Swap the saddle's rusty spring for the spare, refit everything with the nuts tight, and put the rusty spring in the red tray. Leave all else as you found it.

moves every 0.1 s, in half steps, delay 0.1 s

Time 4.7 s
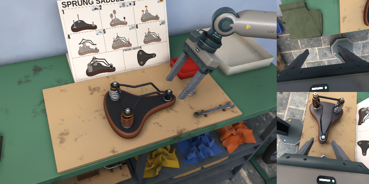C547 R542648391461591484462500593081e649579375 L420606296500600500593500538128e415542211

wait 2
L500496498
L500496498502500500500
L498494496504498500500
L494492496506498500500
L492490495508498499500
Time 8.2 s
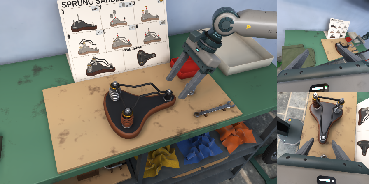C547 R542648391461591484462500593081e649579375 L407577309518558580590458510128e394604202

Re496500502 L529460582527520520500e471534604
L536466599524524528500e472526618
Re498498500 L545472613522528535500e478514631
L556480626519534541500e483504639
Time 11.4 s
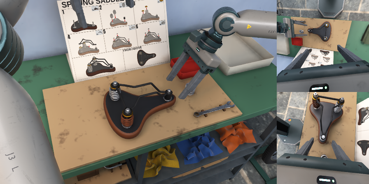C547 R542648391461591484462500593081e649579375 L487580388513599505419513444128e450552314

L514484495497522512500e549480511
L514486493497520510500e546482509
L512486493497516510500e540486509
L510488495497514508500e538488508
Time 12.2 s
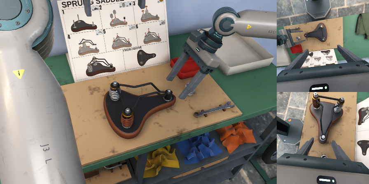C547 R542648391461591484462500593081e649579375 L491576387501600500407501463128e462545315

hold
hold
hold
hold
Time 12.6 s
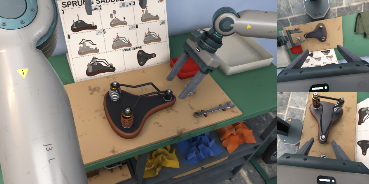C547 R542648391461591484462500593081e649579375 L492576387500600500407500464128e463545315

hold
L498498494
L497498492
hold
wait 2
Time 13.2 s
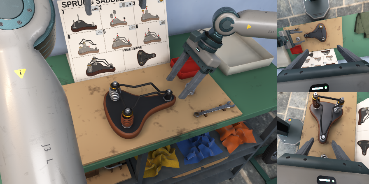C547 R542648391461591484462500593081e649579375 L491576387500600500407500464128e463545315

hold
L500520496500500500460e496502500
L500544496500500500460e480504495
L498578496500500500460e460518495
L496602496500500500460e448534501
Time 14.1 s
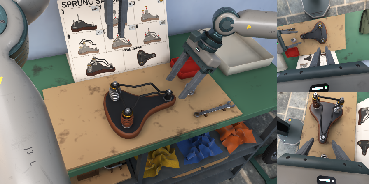C547 R542648391461591484462500593081e649579375 L491598387500600500407500464020e452550314

L500624496e463558516
L500620496e465566520
L500606496e471564518
L498588496
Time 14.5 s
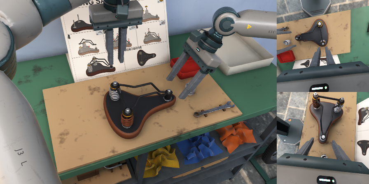C547 R542648391461591484462500593081e649579375 L491620387500600500407500464020e444560316

L498562496
L500542496
L500522496
hold
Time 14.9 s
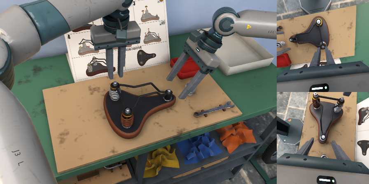C547 R542648391461591484462500593081e649579375 L491633387500600500407500464020e441567317

L498502498
hold
hold
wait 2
R492512493
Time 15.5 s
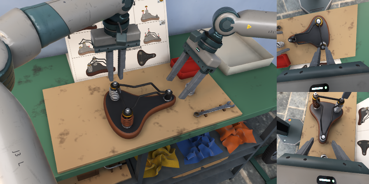C547 R542648391461591484462500593081e649579375 L491635387500600500407500464020e441568318

R485528491
R477546486
R473554486 L498500498
R473556486e473520516 L498512496500498500500
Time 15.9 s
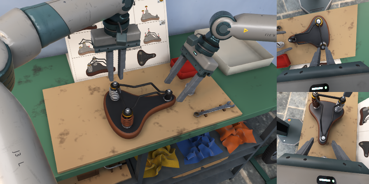C547 R540652390461591484462500593081e647581376 L491635387500600500407500464020e441568318

R475554486e471520516 L498524496500496500500
R479542489e475514512 L496530496500496500500
R485530491 L496528496500496500500
R492516493
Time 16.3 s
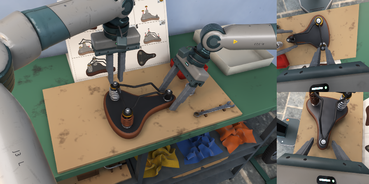C547 R536661388461591484462500593081e643584378 L491638387500600500407500463020e440570318

hold
hold
hold
R498498498500500500460 L500500498500500500480
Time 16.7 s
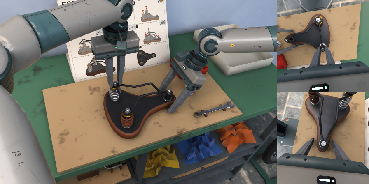C547 R535664388461591484462500593081e642585379 L491640386500600500408500462020e440571318

R498498498500500500460
R498498498500500500460
R498498498500500500490
R498498498500500500490
R498498498500500500490
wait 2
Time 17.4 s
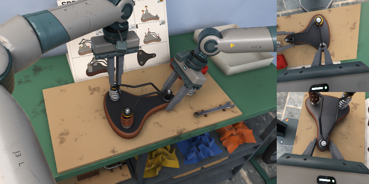C547 R535664388461591484462500593055e642585379 L491640386500600500408500462012e440571318

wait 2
L498500498500456500500e504494500
L498500498500414500500
L498500498500382500500e512476497
L500500498502372500500
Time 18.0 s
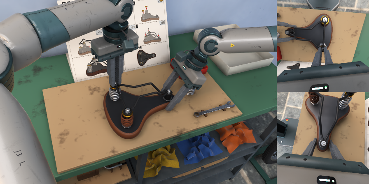C547 R535664388461591484462500593055e642585379 L491640386500600500423500436012e440570318

L500500498500370500500e516470495
L498500498500370500500
L498500498500370500500
L498498498500370502500e520472497
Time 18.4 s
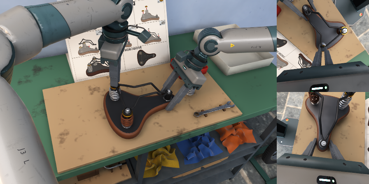C547 R535664388461591484462500593055e642585379 L491640386500600500489500401012e442564317

L498498498500370502500
L498498498500372502500e526466498
L498498498500372500500
L498498498500370500500e528466496
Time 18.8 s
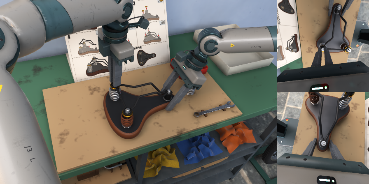C547 R535664388461591484462500593055e642585379 L491640386500600500569500428012e446558315

L498498498500370500500
L500498498500370500500e534466496
L500498498500370500500
L500498496500370500500e538466496
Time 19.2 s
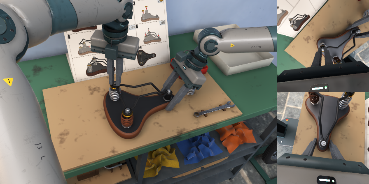C547 R535664388461591484462500593055e642585379 L491640386500600500599500488012e449553314

L500498496500372500500
L498498496500372500500
L498498498500374500500
L498498498500374500500e512496505
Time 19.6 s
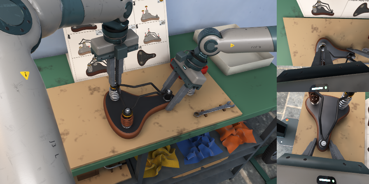C547 R535664388461591484462500593055e642585379 L491640386500600500580500560012e455547313

L500498498500376500500
L500498498500376500500e502504506
L500498498500376500500e500508506
L500498498500378500500
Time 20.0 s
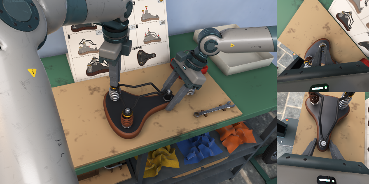C547 R535664388461591484462500593055e642585379 L491640386500600500518500598012e458544312

L500498498500406500500
L500498498500446500500
hold
hold
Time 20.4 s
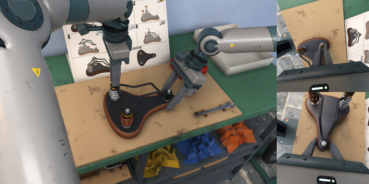C547 R535664388461591484462500593055e642585379 L491640386500600500468500595012e459544312

hold
L500498498500500500510
L500498498500500500508
L498498496500502500500
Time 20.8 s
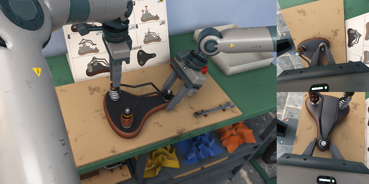C547 R535664388461591484462500593055e642585379 L491640387500600500467500594022e459544312

L498500496500532500500e461538512
L498500496500576500500e433566516
L496500498500612500500
L496498498500628500500
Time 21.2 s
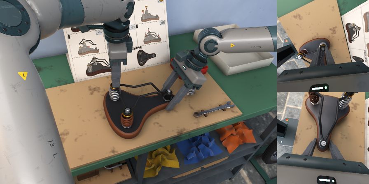C547 R535664388461591484462500593055e642584379 L491640386500600500492500600020e454548313

L498496498500632500500e467548512
L500496498500634500500
L498498496500634500500e477540511
L498498496500634500500
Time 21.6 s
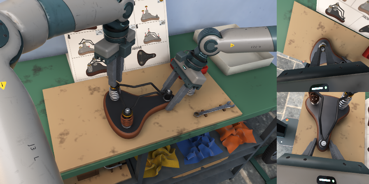C547 R535664388461591484462500593055e642585379 L491640387500600500566500575020e447557315

L498498496500634500500e481538511
L500498498500634500500
L498498498500634500500e487536511
L498500498500634500500
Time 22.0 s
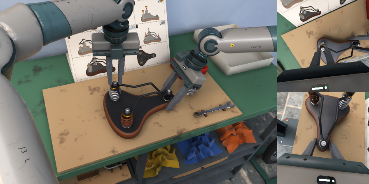C547 R535664388461591484462500593055e642584379 L491640386500600500600500505020e443563316

L498500498500636500500e491532509
L500500496500636500500
L500498496500634500500
L498498496500634500500e493532510
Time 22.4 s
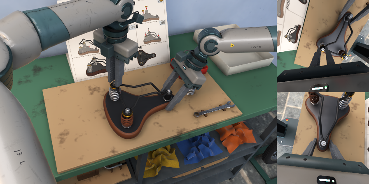C547 R535664388461591484462500593055e642585379 L491640386500600500573500431020e440568318

L498498498500634500500
L498500498500634500500e495530510
L500500498500634500500
L498500496500634500500e497528510
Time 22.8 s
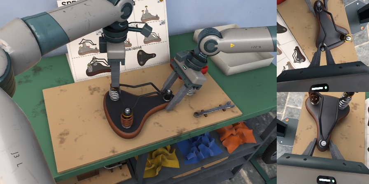C547 R535664388461591484462500593055e642585379 L491640386500600500501500400020e439573319

L500498496500634500500e502514506
L498498496500632500500e502508504
L500498498500630500500
L500500498500632500500e498522506
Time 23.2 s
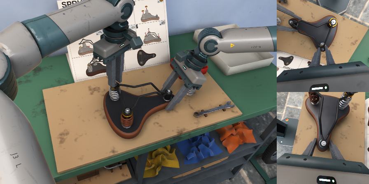C547 R535664388461591484462500593055e642585379 L491640386500600500429499429020e438576320

L498500498500634498500
L498500498500634498500e498524506
L498500498500606500500
L500498498502562500500
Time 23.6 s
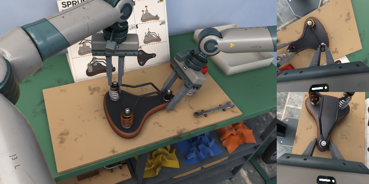C547 R535664388461591484462500593055e642585379 L491640386500600499400500500020e438580320

L500498496502526500500
L498498496500506500480
hold
L500498498500500500500
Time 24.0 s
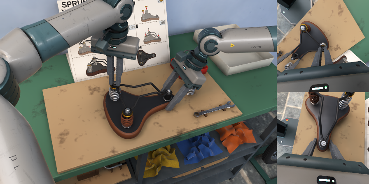C547 R535664388461591484462500593055e642585379 L491640386500600500402500519012e437581320

hold
hold
L500498498500472500500
L500498496500428500500e504492500
L500498496500390500500
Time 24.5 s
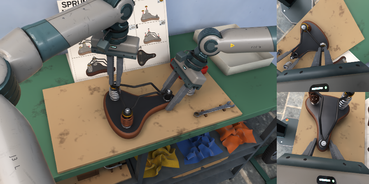C547 R535664388461591484462500593055e642585379 L491640386500600500401500510012e438581321

L500498496500372500500e504482496
L500498498502368500500
L500498498502366500500e506478496
L500498498502366500500
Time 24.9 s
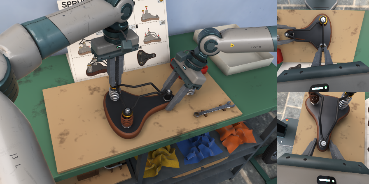C547 R535664388461591484462500593055e642585379 L491640386500600500420500440012e438578320

L500498498500366500500e508476497
L500498498500366500500
L500498498500366500500
L500498498500366500500e512476497
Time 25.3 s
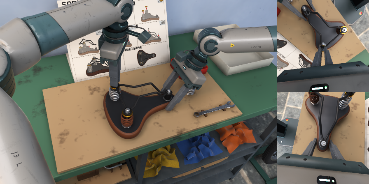C547 R535664388461591484462500593055e642584379 L491640386500600500487500401012e439573319

L500498498500364500500
L500498498500364500500
L500498498500364500500e514474497
L500498496500366500500
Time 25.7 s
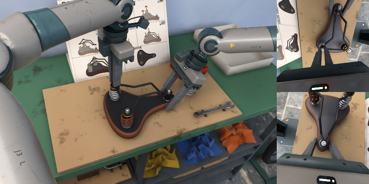C547 R535664388461591484462500593055e642585379 L491640386500600500563500423012e440569318

L500498496500366500500e518468495
L500498496500366500500
L500498498500366500500e520468495
L500498498500366500500
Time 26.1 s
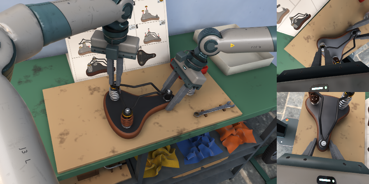C547 R535664388461591484462500593055e642585379 L491640386500600500600500492012e443563316

L500498498500366500500e524468498
L500498498500366500500
L500498498500366500500e528466496
L500498498500364500500
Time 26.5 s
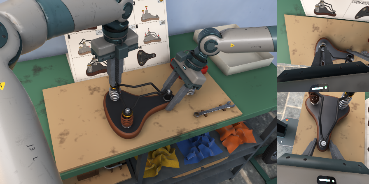C547 R535664388461591484462500593055e642585379 L491640386500600500575500566012e446557315

L500498498500364500500
L500498498500366500500e536466496
L500498498500366500500
L500498498500394500500
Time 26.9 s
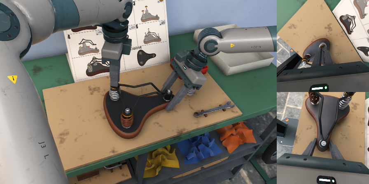C547 R535664388461591484462500593055e642585379 L491640386500600500504500600012e451551314

L500498498500436500500
hold
hold
hold
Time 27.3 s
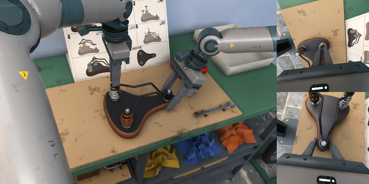C547 R535664388461591484462500593055e642585379 L491640386500600500467500594012e455547313

L498498498500502500510
L498498498500502500508
L498498496
L498498496500528500500e482524507
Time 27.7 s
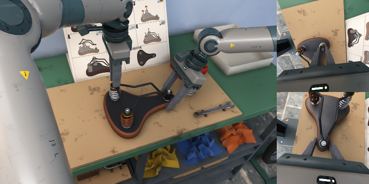C547 R535664388461591484462500593055e642584379 L491640387500600500467501594020e455547313

L498496496502572500500
L498498498502608500500
L498498498500628500500
L498498498500632500500e469548514
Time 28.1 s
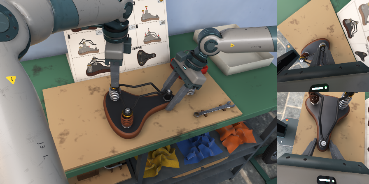C547 R535664388461591484462500593055e642585379 L491640387500600500509500600020e451551314

L498498498500634500500
L498498496500634500500e479540513
L498500496500634500500
L500498496500634500500e483538511
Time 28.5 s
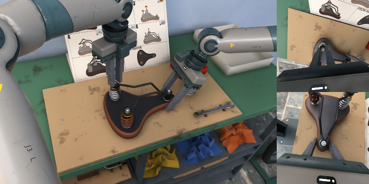C547 R535664388461591484462500593055e642585379 L491640387500600500578500562020e445559315

L500500498500634500500
L498498498500634500500e487534509
L498498498500636500500
L498498496500636500500
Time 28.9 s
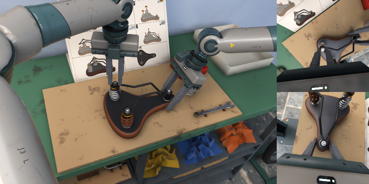C547 R535664388461591484462500593055e642585379 L491640387500600500599500487020e442565317

L500498496500634500500e491534509
L500500498502634500500
L498498498502634500500e495528510
L498500498500634500500
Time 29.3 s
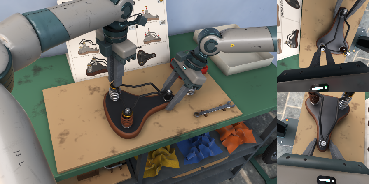C547 R535664388461591484462500593055e642585379 L491640387500600500559500419020e440570318

L498498496500634500500e495528510
L500498496500634500500
L498498496500634500500e497524508
L498500498500634500500e502514506
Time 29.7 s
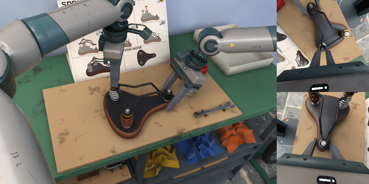C547 R535664388461591484462500593055e642585379 L491640386500600500483500401020e439575319

L498500498500632500500
L500500498502632500500e500516506
L500500498502632500500
L498498496500632500500e498520506
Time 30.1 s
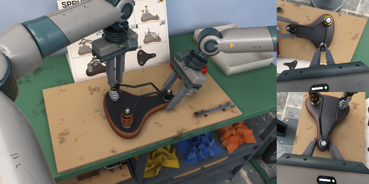C547 R535664388461591484462500593055e642585379 L491640387500600500418500443020e438577320

L498498496500634500500
L498498496500610500500
L500498498500568498500
hold
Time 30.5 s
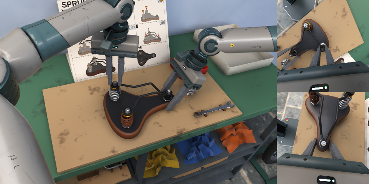C547 R535664388461591484462500593055e642584379 L491640386500600500401500512020e437581320

L500500498500508500500
L500500496500502500480
hold
hold
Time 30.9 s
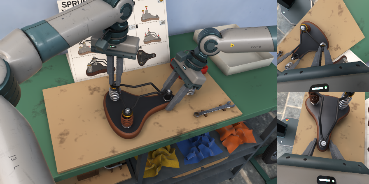C547 R535664388461591484462500593055e642584379 L491640387500600500402500519012e437581321

hold
L498498496500476500500e506494502
L498498498500432500500
L500498498500394500500e506480496
L500498498500374500500
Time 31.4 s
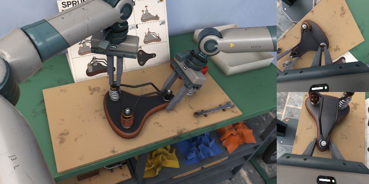C547 R535664388461591484462500593055e642585379 L491640386500600500400500505012e437580320

L500498498500368500500
L500498498500366500500e508482499
L500498498500364500500
L500498498500364500500e508476497
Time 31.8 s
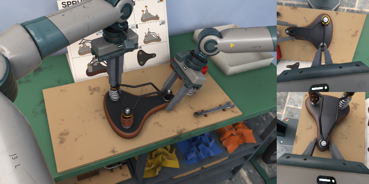C547 R535664388461591484462500593055e642585379 L491640386500600500425500434012e438577320

L500498498500366500500
L500498498500366500500e510476497
L500498498500366500500
L500498498500366500500e512476497
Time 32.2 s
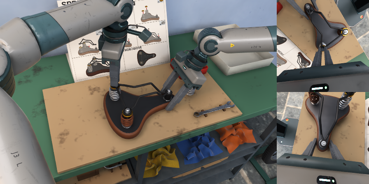C547 R535664388461591484462500593055e642584379 L491640386500600500496500400012e439572319

L500498498500366500500
L500498498500366500500e514472497
L500498498500364500500
L500498498500364500500e518470497
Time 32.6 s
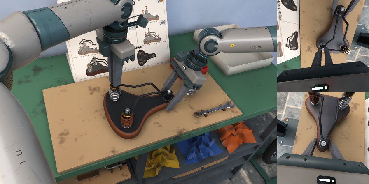C547 R535664388461591484462500593055e642585379 L491640386500600500569500427012e441568317

L500498498500366500500
L500498498500366500500e520470495
L500498498500366500500
L500498498500366500500e522468495
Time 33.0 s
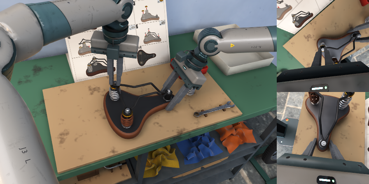C547 R535664388461591484462500593055e642585379 L491640386500600500600500500012e443562316

L498498498500366500500
L498498498500364500500e528466496
L498498498500364500500
L498498498500366500500
